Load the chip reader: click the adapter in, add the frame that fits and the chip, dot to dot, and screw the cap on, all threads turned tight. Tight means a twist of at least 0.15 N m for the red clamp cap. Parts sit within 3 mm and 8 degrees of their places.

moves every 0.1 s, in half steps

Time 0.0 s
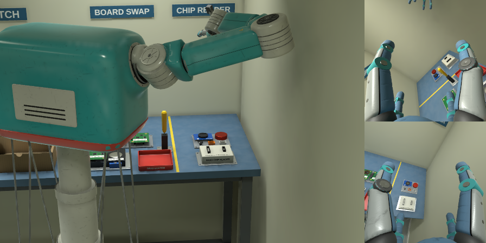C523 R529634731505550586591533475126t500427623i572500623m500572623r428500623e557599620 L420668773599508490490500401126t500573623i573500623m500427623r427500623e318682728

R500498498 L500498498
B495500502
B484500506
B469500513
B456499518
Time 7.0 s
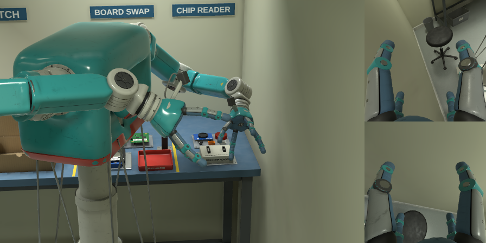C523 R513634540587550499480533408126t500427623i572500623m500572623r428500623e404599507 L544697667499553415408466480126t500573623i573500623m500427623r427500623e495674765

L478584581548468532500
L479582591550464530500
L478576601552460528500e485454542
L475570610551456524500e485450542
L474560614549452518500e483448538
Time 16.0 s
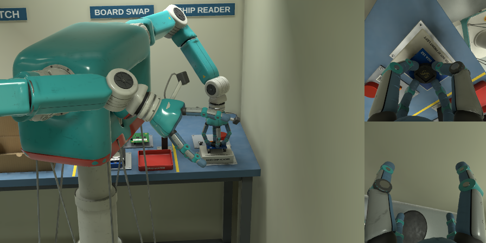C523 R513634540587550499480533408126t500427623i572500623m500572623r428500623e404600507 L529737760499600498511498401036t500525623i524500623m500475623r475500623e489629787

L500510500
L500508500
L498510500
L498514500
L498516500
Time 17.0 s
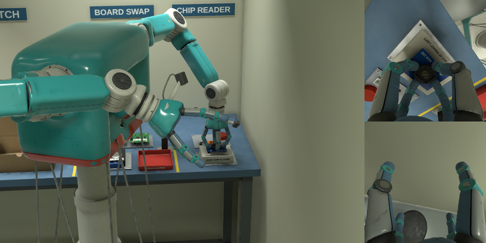C523 R512634540587550499480533408126t500427623i572500623m500572623r428500623e404600507 L529739759500600499511499401036t500525623i524500622m500475622r475500622e489632787

hold
hold
hold
hold
hold
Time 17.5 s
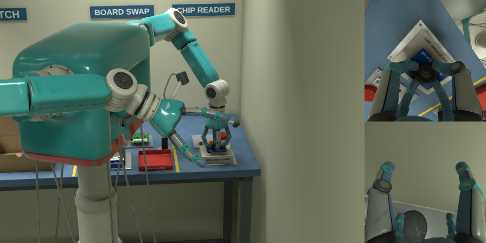C523 R513634540587550499480533408126t500427623i572500623m500572623r428500623e404600507 L529739759500600498511498401036t500525623i524500622m500476622r475500622e489632787

L500498500
L498494498
hold
L500496500
hold
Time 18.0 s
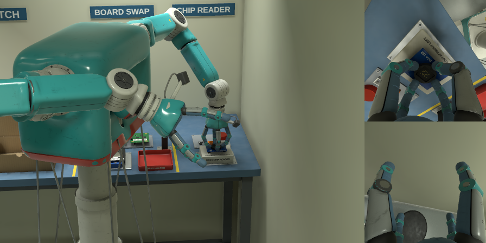C523 R513634540587550499480533408126t500427623i572500623m500572623r428500623e404600507 L529739759500600498511498401036t500525623i524500623m500475623r475500622e489631787

hold
Lt500496498i494500498m500505498r506500498
Lt500499499i498500499m500502499r502500499
Lt500501500i501500500m500499500r499500500
Lt500502500i502500500m500498500r498500500
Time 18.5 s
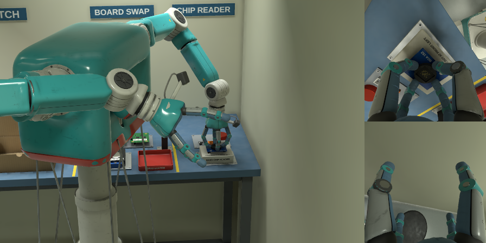C523 R513634540587550499480533408126t500427623i572500623m500572623r428500623e404600507 L529739759500600498511498401039t500526623i526500623m500474623r474500623e489631787

Lt500503500i503500500m500497500r497500500
Lt500503500i503500500m500497500r497500500
Li503500500r498500500
Lt500502500m500498500
L498496500r499500500
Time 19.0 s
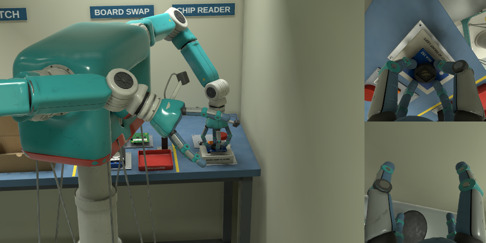C523 R513634540587550499480533408126t500427623i572500623m500572623r428500623e404600507 L529739759500600498511498401045t500529623i529500623m500471623r471500623e489631787

L500482500i501500500
L500470502498500500500
L500476502
hold
hold
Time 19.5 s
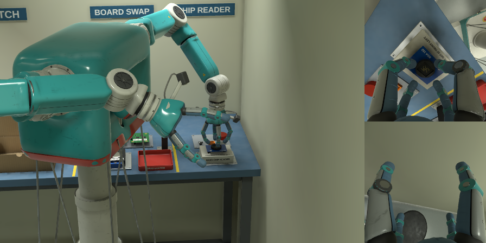C523 R513634540587550499480533408126t500427623i572500623m500572623r428500623e404600507 L529735759500600497511497401047t500530623i530500623m500470623r470500623e488627787

hold
hold
Li501500500m500499500r499500501
Lt500506502i510500503m500494502r489500503
Lt500520504i531500503m500480504r469500502
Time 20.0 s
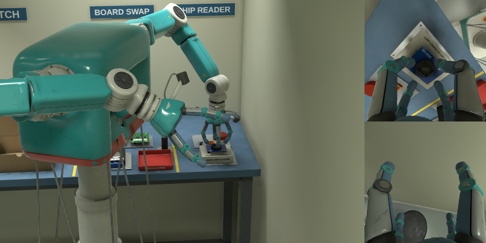C523 R513634540587550499480533408126t500427623i572500623m500572623r428500623e404600507 L529735759499600497511497401054t500534624i536500625m500467624r464500625e488628787

Lt500531503i547500496m500467502r453500496
Lt500533498i548500488m500465498r452500488
Lt500523496i532500487r468500487
Lt500512497
Li510500493r490500492
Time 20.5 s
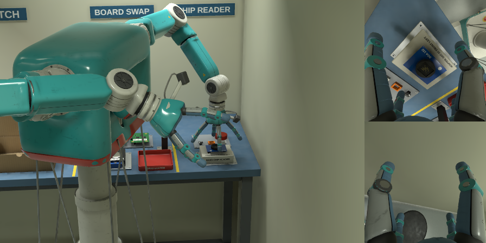C523 R513634540587550499480533408126t500427623i572500623m500572623r428500623e404600507 L529735759499600497511497401126t500572623i589500615m500429624r411500614e488628787

Li509500493m500498499r491500493
Lt500495500m500503500
L501496510500496500500t500488500m500511500
L504496520500492500500t500488500i501500499m500511500
L505496528502488500500t500490499m500510499
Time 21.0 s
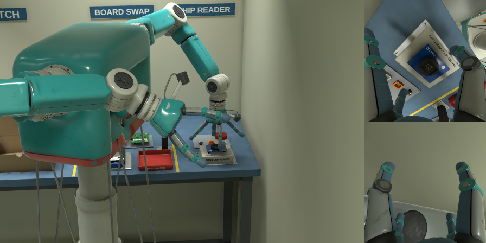C523 R513634540587550499480533408126t500427623i572500623m500572623r428500623e404600507 L530735761499600497514497401111t500562624i596500609m500438624r403500608e488627787

L508496533502486500500t500494499m500510499
L509494537502484502500t500495500m500511500
L509494541502482502500t500495500m500512500
L509498543502482500500t500494500m500512500
L510500545502482500500t500493500m500512500
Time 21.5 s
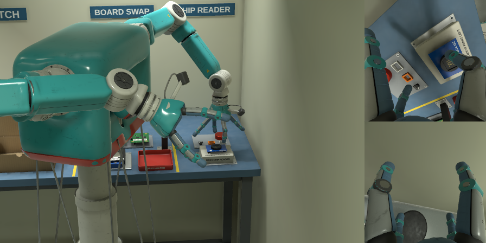C523 R513634540587550499480533408126t500427623i572500623m500572623r428500623e404600507 L532734773499600499530500405082t500551623i595500610m500456623r403500608e488626787

L510504545500482500500t500492500m500512500
L510508545500482500500t500492500m500512500
L512514547500482500500t500492500m500512500
L512516547502482500500t500489500m500512500
L510516545500482500500t500488500m500505500
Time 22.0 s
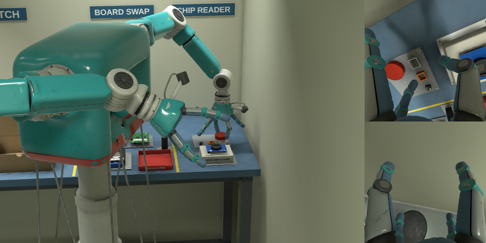C523 R513634540587550499480533408126t500427623i572500623m500572623r428500623e404600507 L535738785499600500546500411051t500537623i595500610m500473623r403500608e488630787

L507516539500484500500t500488500m500506500
L505518528500490500500t500488500
L502518514502494500500t500498499i500500499m500508498r502500501
L500510504t500497500i501500499m500502500r501500500
Lt500497499m500503499
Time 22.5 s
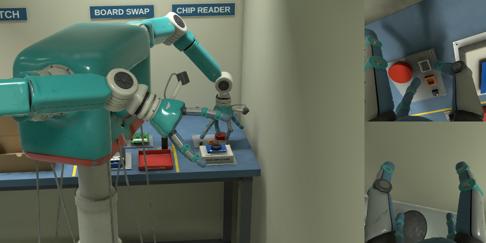C523 R513634540587550499480533408126t500427623i572500623m500572623r428500623e404600507 L536742790499600500552501415034t500526623i594500611m500479623r405500609e488635787

Lt500493498i501500499m500506497r501500501
Lt500499500i502500498m500500499r499500500
L500500500t500500501i503500497m500496501r500500501
L500506500m500495502r499500500
L498514500i502500498
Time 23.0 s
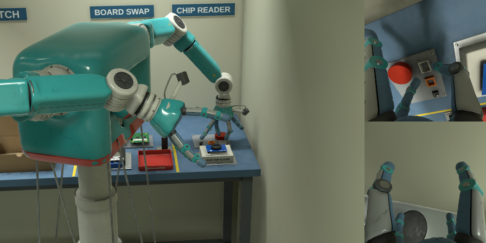C523 R513634540587550499480533408126t500427623i572500623m500572623r428500623e404600507 L536743790499600500552501415032t500523623i593500611m500478623r404500609e488636787

L498522498
L500524500r499500499
L500520500i502500498
L500514500
L500508500i502500498
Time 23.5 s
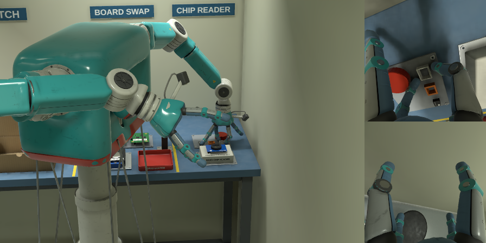C523 R513634540587550499480533408126t500427623i572500623m500572623r428500623e404600507 L536749790499600500552501415032t500523623i592500612m500477623r405500610e489641785

Li504500496
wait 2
Lt500492500m500508500
Lt500498499m500502499r499500499
L498498502t500498499i503500497m500503499r501500500
L498496500t500499499i502500498m500503499
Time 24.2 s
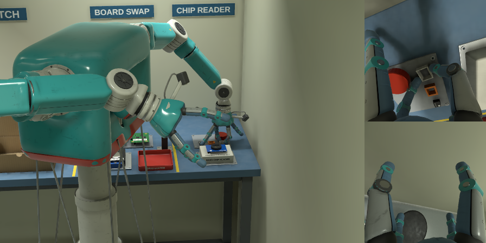C523 R513634540587550499480533408126t500427623i572500623m500572623r428500623e404600507 L536749790499600500552501415025t500519622i592500612m500481622r406500611e489642785

L497478494500502500500t500498500
L496452484500504500500i502500498r499500499
L491436461500508500500t500498501i506500495m500502501r495500496
L481438430500512500500t500497501i506500495m500502501
L479456428500512498500t500497501m500503501
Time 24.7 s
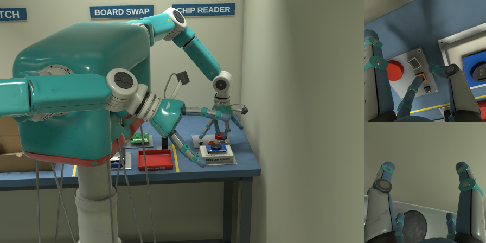C523 R513634540587550499480533408126t500427623i572500623m500572623r428500623e404600507 L534738782499600500547501412019t500516623i594500611m500484623r406500611e488629787

L489480459t500499499m500502499
Lt500498499i499500500m500503499r501500500
Lt500499500i500500499m500501500r499500499
Lt500498500i499500500m500502500r501500500
Lt500499500i499500501r501500501
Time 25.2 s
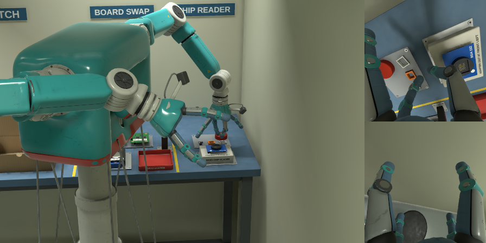C523 R513634540587550499480533408126t500427623i572500623m500572623r428500623e404600507 L533736777500600500545500411013t500513623i594500609m500487623r405500609e487627788

L501496512t500501500m500500499
L508494531t500504500i500500501m500496500r499500500
L512502547500498502500t500507501i502500499m500492501r498500499
L513518553i502500498m500492501
L512528545r499500499
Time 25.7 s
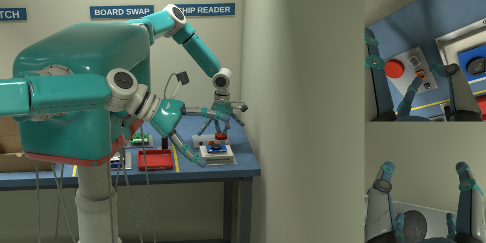C523 R513634540587550499480533408126t500427623i572500623m500572623r428500623e404600507 L535736784499600500546501411022t500518623i596500609m500483623r405500609e488629787

L508530531t500502500i501500499
L504520518i502500498
L501508508500500500500i502500498
Li503500497
hold
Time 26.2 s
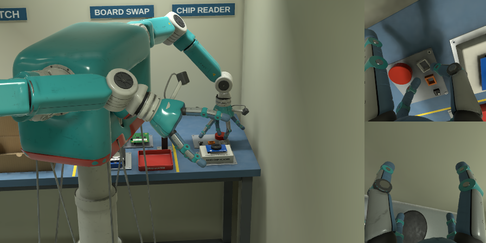C523 R513634540587550499480533408126t500427623i572500623m500572623r428500623e404600507 L536742790499600500546501411028t500521623i593500611m500479623r404500609e488635787

hold
L500508500
L500522500
L500530500
L500528500
L498518498
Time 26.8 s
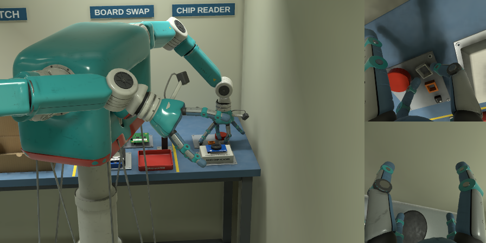C523 R513634540587550499480533408126t500427623i572500623m500572623r428500623e404600507 L537748790499600500545501411028t500521623i594500611m500479623r404500609e489640786

L498506500
hold
hold
Lt500498500i503500498m500501500
Lt500495500m500504500
Lt500495500
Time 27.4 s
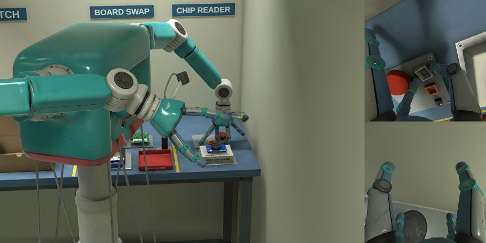C523 R513634540587550499480533408126t500427623i572500623m500572623r428500623e404600507 L536749790499600500546501411025t500519623i595500610m500480623r404500609e489641785

Lt500495500m500505500
Lt500496500m500505500
Lt500498499m500503499r501500500
Li498500502m500503498r502500502
L500496500i496500503r503500503
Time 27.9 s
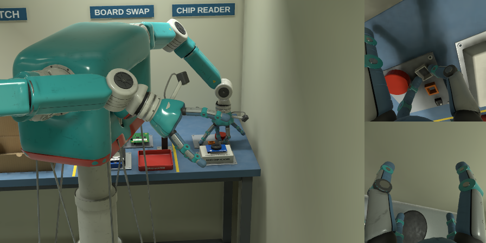C523 R513634540587550499480533408126t500427623i572500623m500572623r428500623e404600507 L536749790499600500546501411020t500516624i596500609m500483623r405500609e489641785

L500494500i497500503r503500503
L499474492500502500500i498500502m500502499r502500501
L496448482500506500500i498500502
L487436457500512500500i499500500
L478442424500516500500
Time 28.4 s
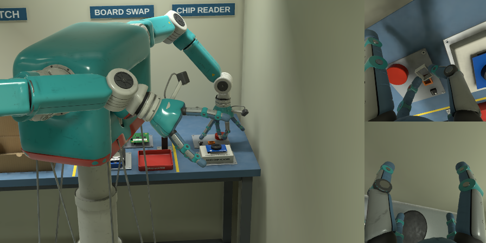C523 R513634540587550499480533408126t500427623i572500623m500572623r428500623e404600507 L535740785499600500541501409020t500516623i592500612m500483623r410500614e488632787

L472458405501518496500
L471472399503520490500
L472490407502520488500
L477506426502516488500
L486510453501508492500
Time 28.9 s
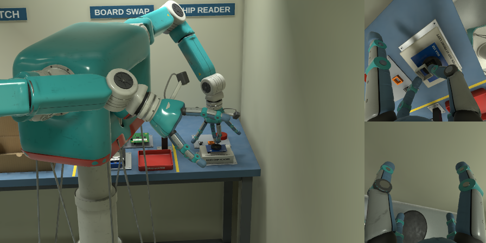C523 R513634540587550499480533408126t500427623i572500623m500572623r428500623e404600507 L529735761508600502525500403020t500516623i589500615m500483623r411500614e487626788

hold
hold
hold
hold
hold
L498498502
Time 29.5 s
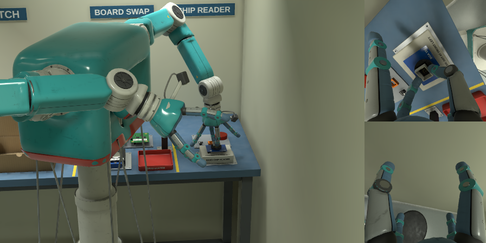C523 R513634540587550499480533408126t500427623i572500623m500572623r428500623e404600507 L528735759509600502525500403020t500516623i589500615m500483623r411500614e487627788

hold
hold
L500502502500504500500
L500504502
L500504500500502500500
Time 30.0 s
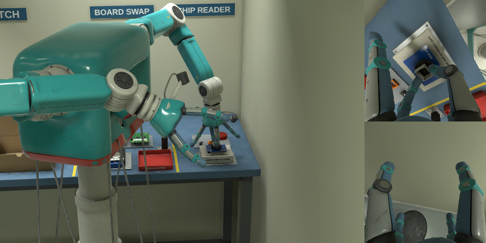C523 R513634540587550499480533408126t500427623i572500623m500572623r428500623e404600507 L528736759509600502523500403020t500516623i589500615m500483623r411500614e487627788

L500504502
L500504502
L500502500
L498500498
L496500497
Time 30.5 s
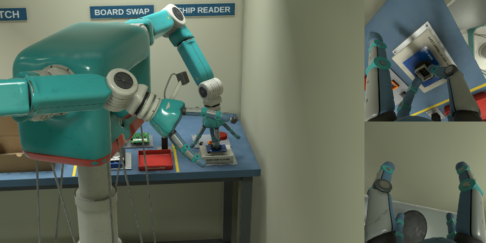C523 R513634540587550499480533408126t500427623i572500623m500572623r428500623e404600507 L528737759509600502522500403020t500515623i589500615m500482623r411500614e487628788

L495500495
L495500495
hold
hold
hold
Lt500499500i502500498m500501500r498500499
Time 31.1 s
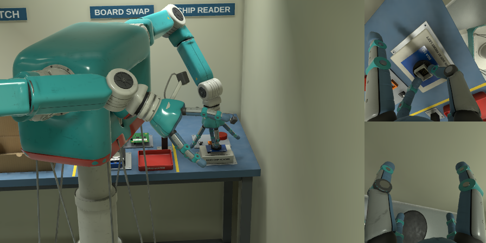C523 R513634540587550499480533408126t500427623i572500623m500572623r428500623e404600507 L528737759509600502523500403020t500515623i589500615m500482623r411500614e487628788

Lt500501500i501500500m500501500r499500500
Lt500502500m500498500
Lt500503500i501500499m500497500
Lt500504500m500495500
Li498500501
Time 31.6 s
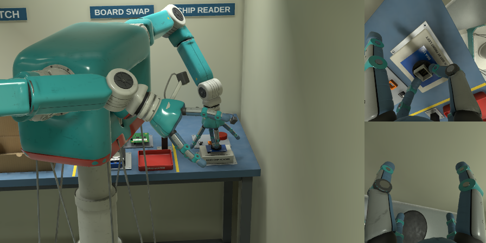C523 R513634540587550499480533408126t500427623i572500623m500572623r428500623e404600507 L528737758509600502522500403024t500518623i589500615m500481623r411500615e487629788

Li498500502m500496501r499500499
Lm500496501
L498492502m500496501
L498484500i501500500m500496501
L500476500t500502500i505500497m500500501r495500496
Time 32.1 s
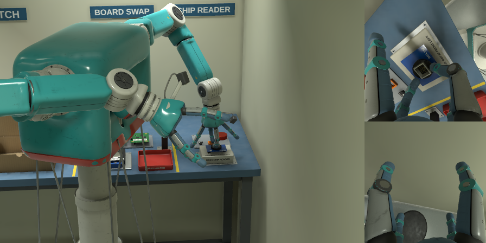C523 R513634540587550499480533408126t500427623i572500623m500572623r428500623e404600507 L527736758509600502523500403031t500520623i587500616m500476623r413500616e487627788

L500472500i506500495m500502500r496500497
L500476500
L500486500i506500495r493500494
hold
Lr494500495
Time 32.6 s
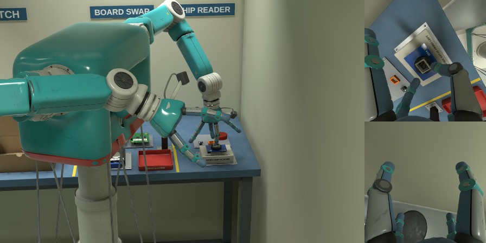C523 R513634540587550499480533408126t500427623i572500623m500572623r428500623e404600507 L527732758509600502523500403031t500522623i595500610m500478623r409500613e486623788

hold
L500498500t500503501m500498501
Lt500515504m500486504r497500497
Lt500530504m500468504
Lt500542500m500457500r497500497
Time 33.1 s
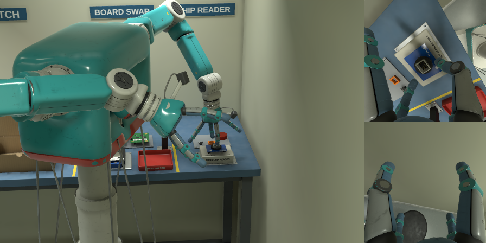C523 R513634540587550499480533408126t500427623i572500623m500572623r428500623e404600507 L527732758509600502523500403060t500538627i596500609m500464627r407500611e486623788

Lt500532497m500463496r498500498
Lt500521495
hold
Lr498500498
hold
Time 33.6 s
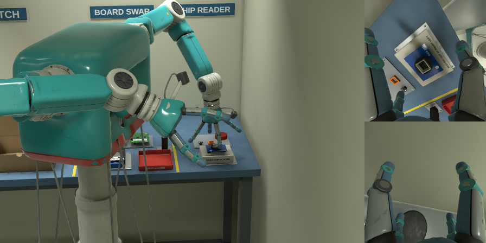C523 R513634540587550499480533408126t500427623i572500623m500572623r428500623e404600507 L527732758509600502523500403126t500572623i596500609m500428624r408500612e486623788

Lt500497500m500502499r496500496
L497498508500492500500t500486500m500511499
L494496517498482502500m500511500
L489494528499472504500t500490500m500511500
L486494534497464506500t500494500m500511500
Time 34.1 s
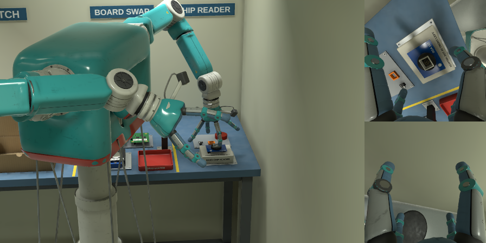C523 R513634540587550499480533408126t500427623i572500623m500572623r428500623e404600507 L526731762507600502534500406106t500559623i596500609m500439623r408500612e486622788

L484496536497460506500t500495500m500511500
L485496538497458506500t500495500m500511500
L485498538497458504500t500495500m500511499
L485500538497460504500t500493500m500511496
L483506540499460504500t500492500m500512493
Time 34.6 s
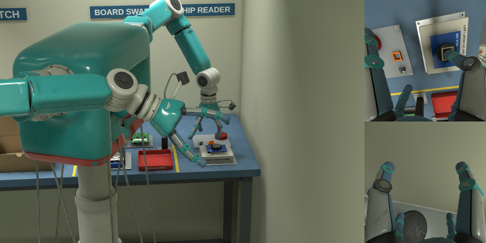C523 R513634540587550499480533408126t500427623i572500623m500572623r428500623e404600507 L522731772501600501567500426080t500550623i596500609m500457622r408500612e484618788

L483512542499458504500t500492499m500514489
L483518542498458502500t500493497m500512491
L483522542500460500500t500492494m500511495
L481526545500460500500t500490492m500509499
L483528542500460500500t500488491m500505500
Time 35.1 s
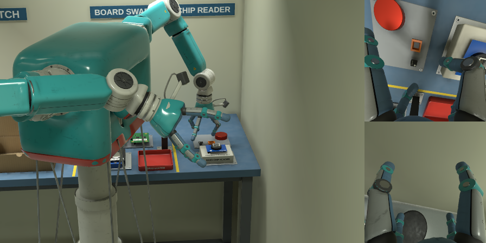C523 R513634540587550499480533408126t500427623i572500623m500572623r428500623e404600507 L517737783499600500590501457048t500536617i596500609m500475611r408500612e483620789

L486532532500468500500t500489494m500504500
L491532521502478500500t500492497
L495522511502488500500t500494499
Lt500495500
Lt500503501r498500498
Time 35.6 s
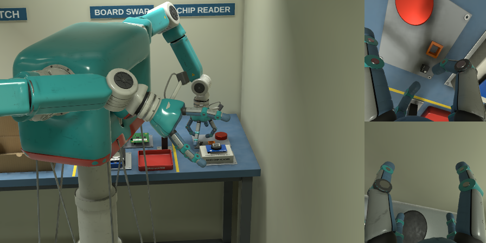C523 R513634540587550499480533408126t500427623i572500623m500572623r428500623e404600507 L515744788499600500597501474032t500524611i596500609m500479611r408500612e482626789

Lt500498500
hold
Lr498500498
hold
hold
hold
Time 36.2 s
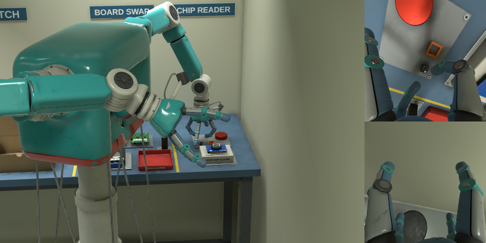C523 R513634540587550499480533408126t500427623i572500623m500572623r428500623e404600507 L515744788499600500596501474029t500521612i596500609m500479611r410500614e482626789

L500512500
L498526500498500500500
L498532500
L498526502
L498514500
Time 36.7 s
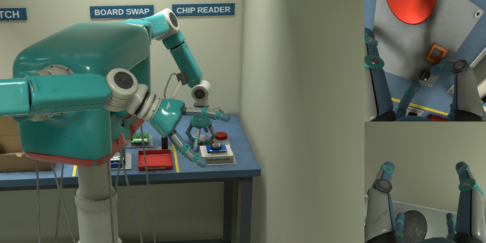C523 R513634540587550499480533408126t500427623i572500623m500572623r428500623e404600507 L515750788499600499596501474029t500521612i596500609m500479611r410500614e482632789

hold
hold
L500498500t500496500m500505500r494500494
hold
Lt500496500m500505500
Lt500496500m500506500
